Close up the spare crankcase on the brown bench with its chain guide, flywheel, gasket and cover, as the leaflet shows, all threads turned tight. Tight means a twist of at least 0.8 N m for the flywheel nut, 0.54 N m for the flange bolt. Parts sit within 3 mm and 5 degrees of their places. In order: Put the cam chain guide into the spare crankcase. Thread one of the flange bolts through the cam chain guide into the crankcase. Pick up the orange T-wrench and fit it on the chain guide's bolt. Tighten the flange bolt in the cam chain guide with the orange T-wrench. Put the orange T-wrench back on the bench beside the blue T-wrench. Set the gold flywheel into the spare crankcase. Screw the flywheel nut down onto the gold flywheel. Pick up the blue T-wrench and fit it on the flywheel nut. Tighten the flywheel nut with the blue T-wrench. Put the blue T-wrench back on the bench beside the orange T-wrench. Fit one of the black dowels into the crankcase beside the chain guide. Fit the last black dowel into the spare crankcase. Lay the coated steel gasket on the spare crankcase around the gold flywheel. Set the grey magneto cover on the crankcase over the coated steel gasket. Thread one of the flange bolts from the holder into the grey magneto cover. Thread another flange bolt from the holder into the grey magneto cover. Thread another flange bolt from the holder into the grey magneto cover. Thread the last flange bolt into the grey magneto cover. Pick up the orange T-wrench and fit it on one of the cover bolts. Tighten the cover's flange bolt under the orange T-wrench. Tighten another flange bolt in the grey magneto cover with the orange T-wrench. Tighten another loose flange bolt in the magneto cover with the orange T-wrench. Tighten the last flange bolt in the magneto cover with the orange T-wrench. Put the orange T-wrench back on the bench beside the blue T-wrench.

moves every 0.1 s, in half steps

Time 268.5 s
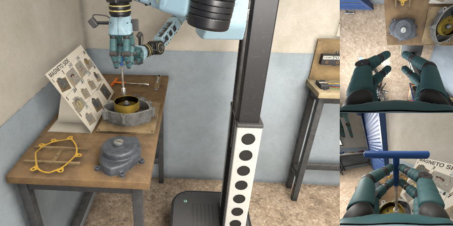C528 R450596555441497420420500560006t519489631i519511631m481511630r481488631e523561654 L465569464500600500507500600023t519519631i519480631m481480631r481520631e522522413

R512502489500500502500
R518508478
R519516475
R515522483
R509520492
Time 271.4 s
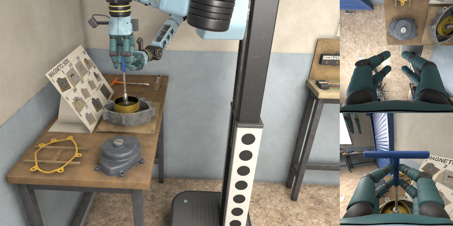C528 R452601552450497414414499550006t519489631i519511631m481510630r481488631e517561651 L465570464500600500507500600023t519519631i519480631m481480631r481520631e522522413

R506498499500518500500
R509498496500534502500
R510498498500538502500
R508498498500534500500
R506498501500522500500i499475486m499476487r499525486
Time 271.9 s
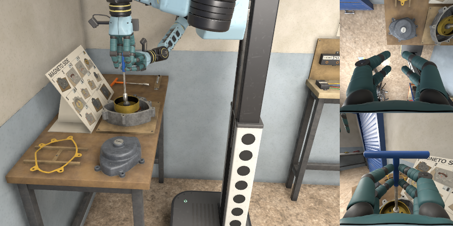C528 R453601551436496423423499564006t519489631i519511631m481511630r481488631e527568650 L465569464500600500507500600023t519519631i519480631m481480631r481520631e522522413

R502500502500504500500
R500500502500488500500
R499498504500480500500
R499500504500480500500
R501502504i499475486m499476487r499525486
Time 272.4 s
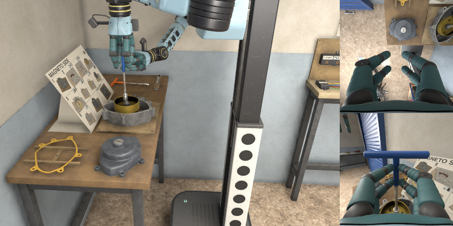C528 R453601551438497422422499562006t519489631i519511631m481511630r481488631e524566650 L465570464501600500507500600023t519519631i519480631m481480631r481520631e521522413

R502506502t500515493i499475486m499476487r499525486
R504506501500498500500i499475486m499476487r499525486
Ri499475486m499476486r499525486
Ri499475486m499476486r499525486
Ri499475486m499476487r499525486
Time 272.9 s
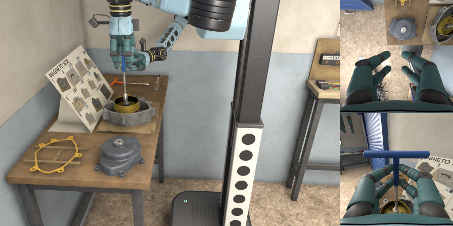C528 R453602551440496420420499560006t519489631i519511631m481511630r481488631e523566650 L466569464500600500507500600023t519519631i519480631m481480631r481520631e521522413

Ri499475486m499476487r499525486
Ri499475486m499476487r499525486
R502504502i499474486m499476486r499525486
R502500502i499474486m499476486r499525486
R502496502i499475486m499476487r499525486
R502492502i499474486m499476487r499525486
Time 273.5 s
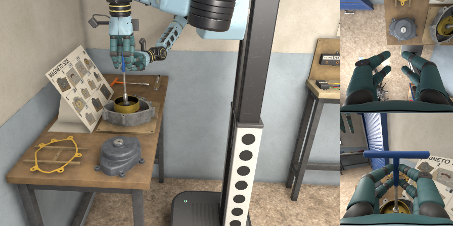C528 R453601552440497420420499560006t519489631i519511631m481510630r481488631e523565651 L465570464500600500507500600023t519519631i519480631m481480631r481520631e521522413

R502490500i499474486m499476487r499525486
Ri499474486m499476486r499525486
Ri499474486m499476486r499525486
Ri499474486m499476486r499525486
Ri499474486m499476486r499525486
R502498502i499474486m499476486r499525486
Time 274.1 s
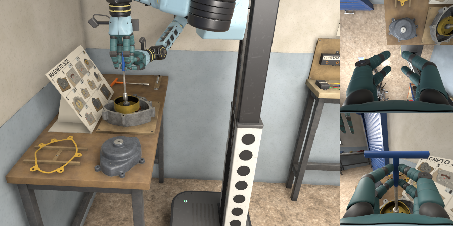C528 R453600551440497420420499560006t519489631i519511631m481511630r481488631e523565651 L465569464500600500507500600023t519519631i519480631m481480631r481520631e522522413

Ri499474486m499476486r499525486
R503498503i499474486m499476486r499525486
R505500503i499474486m499476486r499525486
Ri499474486m499476486r499525486
R504502501i499474486m499476486r499525486
R502504502i499474486m499476486r499525486
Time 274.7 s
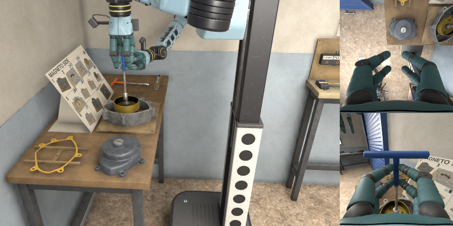C528 R453601552440497420420499560006t519489631i519511631m481511630r481488631e523565651 L465569464500600500507500600023t519519631i519480631m481480631r481520631e522522413

R502506502i499474486m499476486r499525486
Ri499474486m499476486r499525486
Ri499474486m499476486r499525486
Ri499474485m499476486r499525486
Ri499474485m499476486r499525486
Ri499474486m499476486r499525486
Ri499474486m499476486r499525486
R502498500i499474485m499476486r499525486
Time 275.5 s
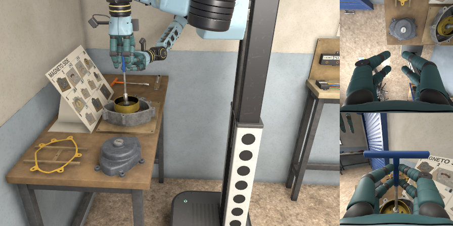C528 R453601552440496420420499560006t519489631i519511631m481511630r481488631e523565651 L465569464500600500507500600023t519519631i519480631m481480631r481520631e522522413

R502492500i499474485m499476486r499525486
R502490502i499474485m499476486r499525486
Ri499474486m499476486r499525486
Ri499474485m499476486r499525486
Ri499474485m499476486r499525486
Ri499474485m499476486r499525486
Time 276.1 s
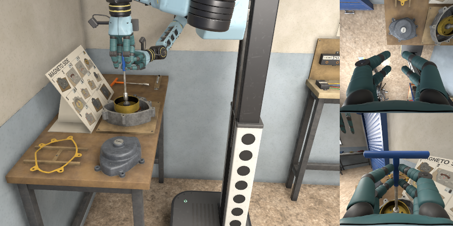C528 R453600552440497420420499560006t519489631i519511631m481511630r481488631e524565651 L465569464500600500507500600023t519519631i519480631m481480631r481520631e522522413

Ri499474485m499476486r499525486
R502498500i499474485m499476486r499525486
Ri499474485m499476486r499525486
R503500497i499474485m499476486r499525486
Ri499474485m499476486r499525486
R504502499i499474485m499476486r499525486
R502502500i499474485m499476486r499525486
R502506500i499474485m499476486r499525486
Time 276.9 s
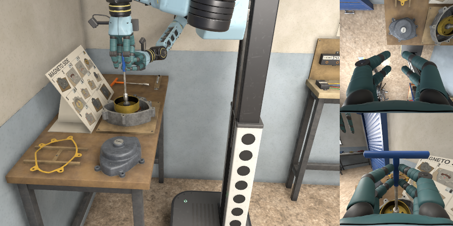C528 R453601551440497420420499560006t519489631i519511631m481511630r481488631e523565651 L465569464500600500507500600023t519519631i519480631m481480631r481520631e522522413

Ri499474485m499476486r499525486
Ri499474485m499476486r499525486
Ri499474485m499476486r499525486
R502498502i499474485m499476486r499525486
Ri499474485m499476486r499525486
Ri499474485m499476486r499525486
Ri499474485m499476486r499525486
Ri499474485m499476486r499525486
R502498502500494500500i499474485m499476486r499525486
R500496502500484500500i499474485m499476486r499525486
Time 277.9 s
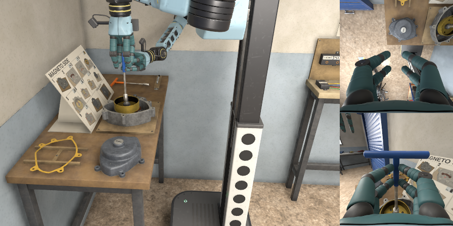C528 R453602551441497420420499559006t519489631i519511631m481510630r481488631e523565651 L465569464500600500507500600023t519519631i519480631m481480631r481520631e522522413

R499498504500476500500i498474485m499476486r499525486
R499498504500478500500i498474485m499476486r498525486
R500498502500490500500i498474485m498476486r498525486
R504498499500510500500i498474485m498476486r498525486
R507498496500526502500i498474485m498476486r498525486
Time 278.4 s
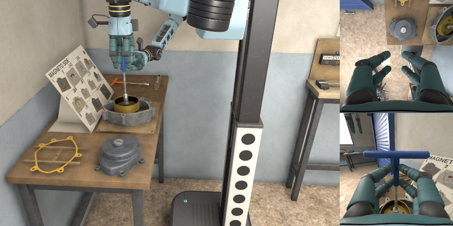C528 R452602552450497414414499550006t519489631i519511631m481510630r481488631e518562651 L465570464501600500507500600023t519519631i519480631m481480631r481520631e522522413

R509498496500538502500i498474485m498476486r498525486
R510498498500536500500i498474485m498476486r498525486
R508500498500530500500i498474485m498476486r498525486
R504500501500514500500i498474485m498476486r498525486
R500500502500494500500i498474485m498476486r498525486
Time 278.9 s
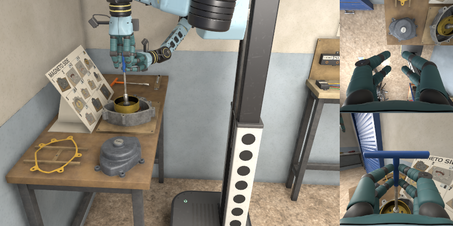C528 R453601551431497427427499569006t519489631i519511631m481510630r481488631e529570649 L466569464500600500507500600023t519519631i519480631m481480631r481520631e522522413

R499498504500482500500i498474485m498476486r498525486
R497498505500478500500i498474485m498476486r498525486
R499498504500484500500i498474485m498476486r498525486
Ri498474485m498476486r498525486
Ri498474485m498476486r498525486
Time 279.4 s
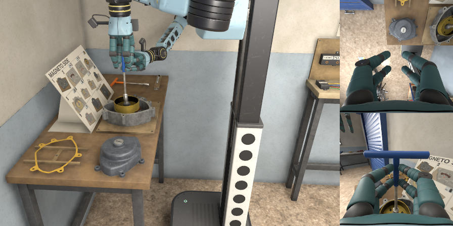C528 R453602551440497420420499561006t519489631i519511631m481510630r481488631e524566651 L465570464501600500507500600023t519519631i519480631m481480631r481520631e522522413

Ri498474485m498476486r498525486
Ri498474485m498476486r498525486
Ri498474485m498476486r498525486
Ri498474485m498476486r498525486
Ri498474485m498476486r498525486
Ri498474485m498476486r498525486
R504494501i498474485m498476486r498525486
R504490501i498474485m498476486r498525486
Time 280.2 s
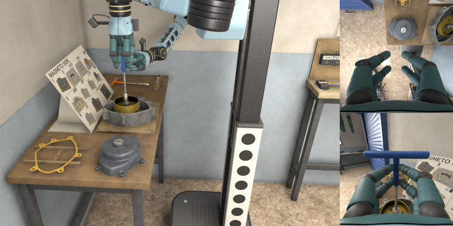C528 R453601551440497420420499560006t519489631i519511631m481510630r481488631e524566651 L465569464500600500507500600023t519519631i519480631m481480631r481520631e522522413

R502490502i498474485m498476486r498525486
Ri498474485m498476486r498525486
Ri498474485m498476486r498525486
Ri498474485m498476486r498525486
Ri498474485m498476486r498525486
Ri498474485m498476486r498525486
Ri498474485m498476486r498525486
R504498501i498474485m498476486r498525486
R504500501i498474485m498476486r498525486
Ri498474485m498476486r498525486
R504502501i498474485m498476486r498525486
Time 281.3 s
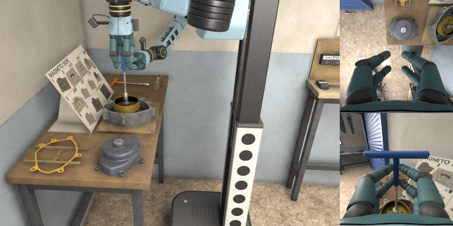C528 R453601552440497420420499560006t519489631i519511631m481510630r481488631e524565651 L465569464500600500507500600023t519519631i519480631m481480631r481520631e522522413

R504504501i498474485m498476486r498525486
R502506502i498474485m498476486r498525486
Ri498474485m498476486r498525486
Ri498474485m498476486r498525486
Ri498474485m498476486r498525486
Ri498474485m498476486r498525486
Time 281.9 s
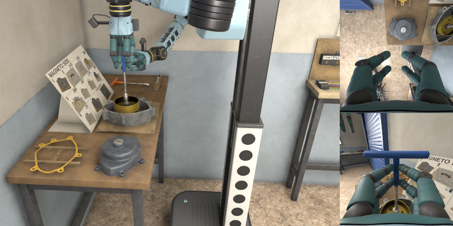C528 R453601552440497420420499560006t519489631i519511631m481510630r481488631e524566651 L465569464500600500507500600023t519519631i519480631m481480631r481520631e522522413

Ri498474485m498476486r498525486
Ri498474485m498476486r498525486
R502498502i498474485m498476486r498525486
R502498502500498500500i498474485m498476486r498525486
R502496502500488500500i498474485m498476486r498525486
R500496502500478500500i498474485m498476486r498525486
R498498502500476500500i498474485m498476486r498525486
R499498504500482500500i498474485m498476486r498525486
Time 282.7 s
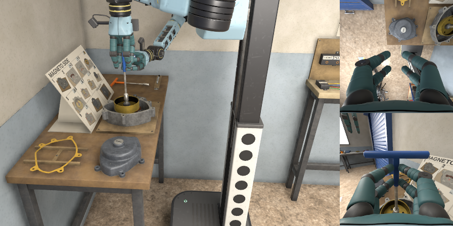C528 R453601552448497415415499552006t519489631i519511631m481510630r481488631e520562652 L465569464500600500507500600023t519519631i519480631m481480631r481520631e522522413

R502498502500500500500i498474485m498476486r498525486
R506498499500520500500i498474485m498476486r498525486
R509496496500534500500i498474485m498476486r498525486
R509498496500538500500i498474485m498476486r498525486
R508498498500532500500i498474485m498476486r498525486e552542483
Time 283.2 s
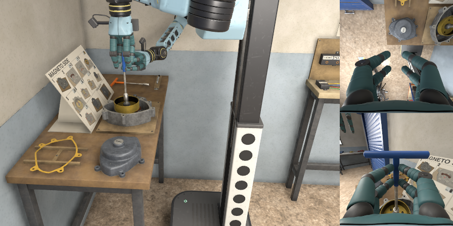C528 R453601552440497420420499560006t519489631i519511631m481510630r481488631e525567651 L465569464500600500507500600023t519519631i519480631m481480631r481520631e522522413

R506500499500522500500i498474485m498476486r498525486e534528487
R502498502500504502500i498474485m498476486r498525486
R500498502500488502500i498474485m498476486r498525486
R499498504500480500500i498474485m498476486r498525486
R499500504500480500500i498474485m498476486r498525486
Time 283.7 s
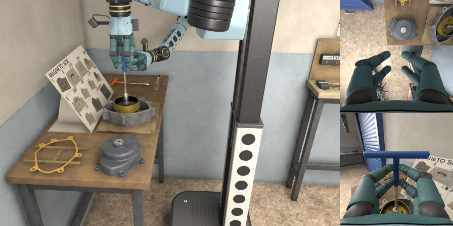C528 R453601551436497423423499564006t519489631i519511631m481510630r481488631e526568650 L465570464500600500507500600023t519519631i519480631m481480631r481520631e521522413

Ri498474485m498476486r498525486
R502500502i498474485m498476486r498525486
Ri498474485m498476486r498525486
Ri498474485m498476486r498525486
Ri498474485m498476486r498525486
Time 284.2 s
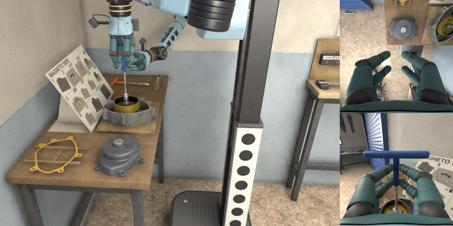C528 R453601552440497420420499560006t519489631i519511631m481510630r481488631e524565651 L465569464500600500507500600023t519519631i519480631m481480631r481520631e522522413

Ri498474485m498476486r498525486
Ri498474485m498476486r498525486
R502500502i498474485m498476486r498525486
R502498502i498474485m498476486r498525486
R502492502i498474485m498476486r498525486
R502490500i498474485m498476486r498525486
Ri498474485m498476486r498525486
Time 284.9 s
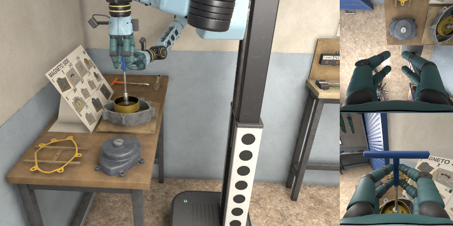C528 R453601552440497420420499560006t519489631i519511631m481510630r481488631e524565651 L465570464500600500507500600023t519519631i519480631m481480631r481520631e522522413

Ri498474485m498476486r498525486
Rt501514494i498474485m498476487r498525486
Ri498474485m498476487r498525486
Ri498474485m498476486r498525486
Ri498474485m498476486r498525486
Ri498474485m498476486r498525486
Ri498474485m498476486r498525486
R502500500i498474485m498476486r498525486
R502502500i498474485m498476486r498525486
R504504501i498474485m498476486r498525486
R504506501i498474485m498476486r498525486
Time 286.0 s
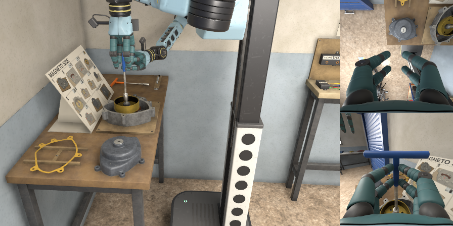C528 R453601552440497420420499560006t520489631i519511631m481510630r481488631e524565651 L465569464500600500507500600023t519519631i519480631m481480631r481520631e522522413

Ri498474485m498476486r498525486
Ri498474485m498476486r498525486
Ri498474485m498476487r498525486
Ri498474485m498476487r498525486
Ri498474485m498476487r498525486
Ri498474485m498476486r498525486
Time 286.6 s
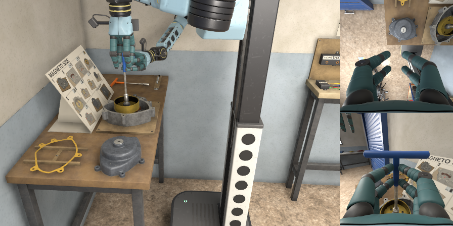C528 R453602552440497420420499560006t520489631i519511631m481510630r481488631e524566651 L465569464500600500507500600023t519519631i519480631m481480631r481520631e522522413

R500496500i498474485m498476487r498525486
R502490502i498474485m498476487r498525486
R502488502i498474485m498476487r498525486
Ri498474485m498476486r498525486
Ri499474485m499476486r499525486
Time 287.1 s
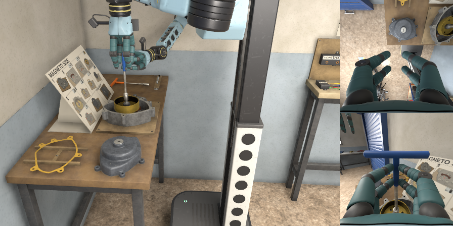C528 R453601552440497420420499560006t520489631i519511631m481510630r481488631e524565651 L465569464500600500507500600023t519519631i519480631m481480631r481520631e522522413

Rt500515494i499474485m499476487r499525486
Ri499474485m499476487r499525486
Ri499474485m499476486r499525486
Rt500515493i499474485m499476486r499525486
Ri499474485m499476486r499525486
R500498502i499474485m499476486r499525486
R500500500i499474485m499476486r499525486
R500502500i499474485m499476486r499525486
R502504500i499474485m499476486r499525486
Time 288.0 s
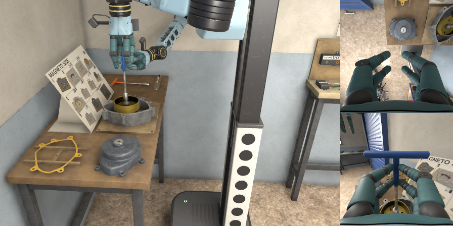C528 R453601552440497420420499560006t519489631i519511631m481510630r481488631e524565651 L465569464500600500507500600023t519519631i519480631m481480631r481520631e522522413

R502504502i499474485m499476486r499525486
Ri499474485m499476486r499525486
R502500502i499474485m499476486r499525486
Ri499474485m499476486r499525486
Ri499474485m499476486r499525486
Ri499474485m499476486r499525486
Ri499474485m499476486r499525486
R502498502i499474485m499476486r499525486
R502492502i499474485m499476486r499525486
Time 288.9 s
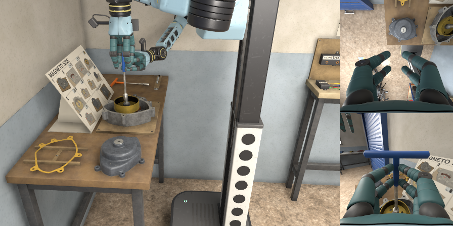C528 R453601552440497420420499560006t519489631i519511631m481510630r481488631e524566651 L465569464500600500507500600023t519519631i519480631m481480631r481520631e522522413

R502490502i499474485m499476486r499525486
Ri499474485m499476486r499525486
Ri499474485m499476486r499525486
hold
R504498499
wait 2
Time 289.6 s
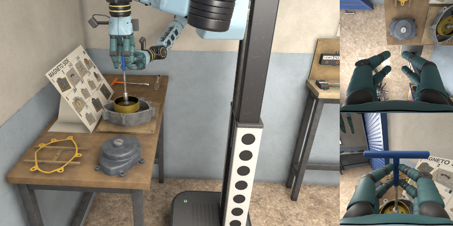C528 R453600552440497420420499560006t519489631i519511631m481510630r481488631e524565651 L465569464500600500507500600023t519519631i519480631m481480631r481520631e522522413

R502498498
R499500496
hold
R500502500
R502504502
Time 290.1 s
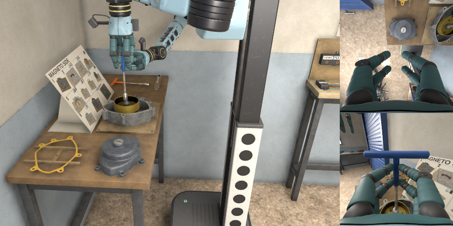C528 R452601551440497420420499560006t519489631i519511631m481510630r481488631e523566651 L465569464500600500507500600023t519519631i519480631m481480631r481520631e522522413

R502506502
hold
hold
hold
R502496502
R502492502
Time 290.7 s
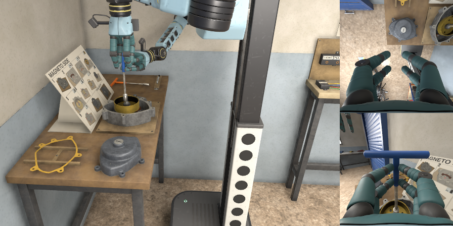C528 R453601551440497420420499560006t519489631i519511631m481510630r481488631e523566650 L465569464500600500507500600023t519519631i519480631m481480631r481520631e522522413

R502490502
hold
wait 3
R502498500
R502498502
R505498503
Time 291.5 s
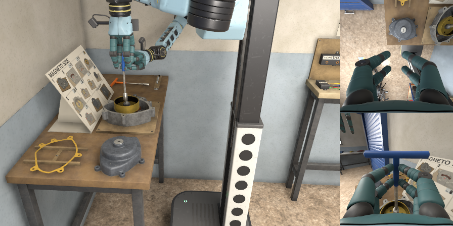C528 R452600551440497420420499560006t519489631i519511631m481510630r481488631e524566651 L465569464500600500507500600023t519519631i519480631m481480631r481520631e522522413

R507500505
hold
R505504503
R502506502
hold
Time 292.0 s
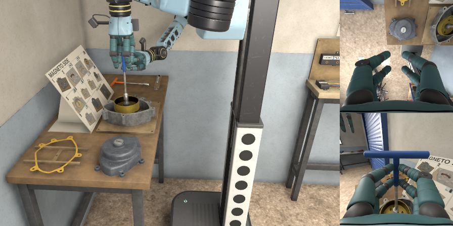C528 R453601552440497420420499560006t519489631i519511631m481510630r481488631e524566651 L465569464500600500507500600023t519519631i519480631m481480631r481520631e522522413

R502502500
hold
hold
R502488502
R502476502
R502466502
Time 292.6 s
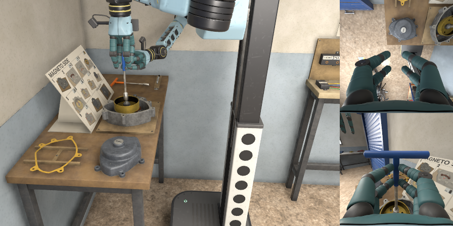C528 R453600552440497420420499560006t519489631i519511631m481510630r481488631e524565651 L465570464500600500507500600023t519519631i519480631m481480631r481520631e522522413

R502466502
R496474509
R491482516
R485492524
R483496526
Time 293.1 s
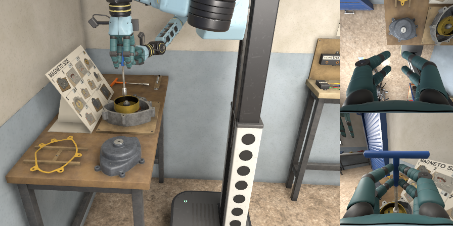C528 R451595554440497420420499560006t519489631i519511631m481510630r481488631e524562653 L465569464500600500507500600023t519519631i519480631m481480631r481520631e522522413

R488498521
hold
R501498504
hold
hold
hold
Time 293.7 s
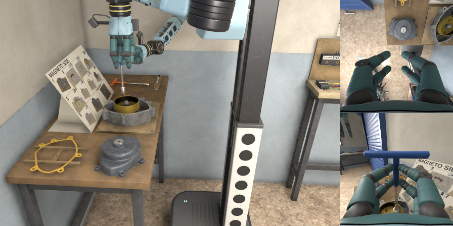C528 R450595556440497420420499560006t519489631i519511631m481510630r481488631e523561654 L465569464500600500507500600023t519519631i519480631m481480631r481520631e522522413

R510504490
R518508478500498500500
R522512471
R522514471500496500500
R516518480
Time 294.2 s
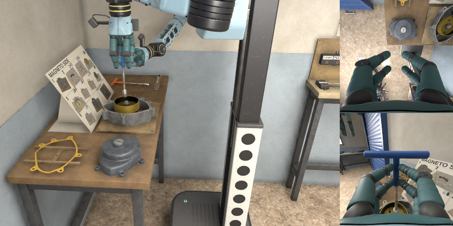C528 R452598552441497419419499559006t519489631i519511631m481510630r481488631e524564652 L465569464500600500507500600023t519519631i519480631m481480631r481520631e522522413

R510518490
R503514497
R502508502
R502504502
hold
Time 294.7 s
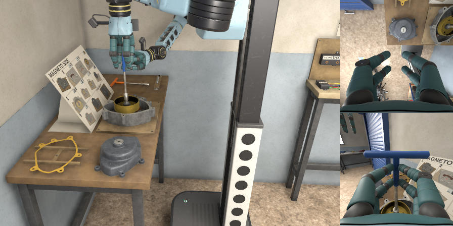C528 R453600551442497419419499558006t519489631i519511631m481510630r481488631e523565651 L465569464500600500507500600023t519519631i519480631m481480631r481520631e522522413

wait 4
R504500501
hold
R504502501
R502502500
R502502500
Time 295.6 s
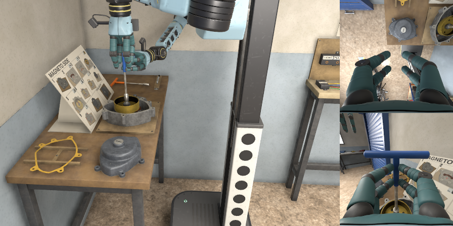C528 R453601551442497419419499558006t519489631i519511631m481510630r481488631e523565651 L465569464500600500507500600023t519519631i519480631m481480631r481520631e522522413

R502502500
R502502502
hold
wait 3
R502500502
hold
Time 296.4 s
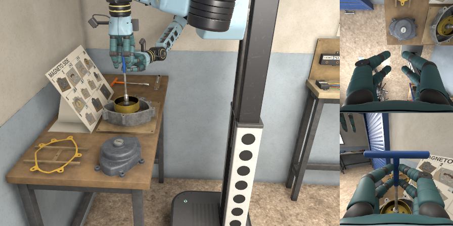C528 R453602551442497419419499558006t519489631i519511631m481510630r481488631e523566650 L465569464500600500507500600023t519519631i519480631m481480631r481520631e522522413

R502502500
hold
hold
hold
R504500501 L497502531500472500500
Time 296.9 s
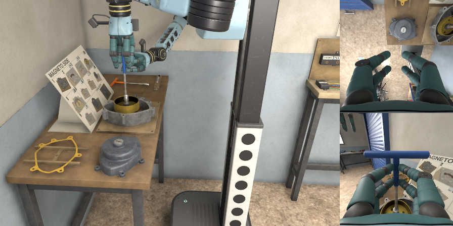C528 R453603550442497419419499558006t519489631i519511631m481510630r481488631e523566650 L465569464500600500507500600023t519519631i519480631m481480631r481520631e522522413

R504502501 L489504564500440500500
R503504503 L481508602500406500500
R501504504 L477508630500386502500
R501504504 L475512649500370502500
R502504502 L477512660502362502500
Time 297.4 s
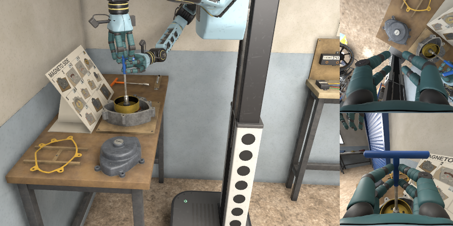C528 R453603551442497419419499558006t519489631i519511631m481510630r481488631e523566650 L462571481500600499454501589023t519519631i519480631m481480631r481520631e504508422

L478514664502358502500
L479516666502358502500
L481518668502358502500e403456646
L481520666502360502500e419466655
L483520659502366502500e439474652
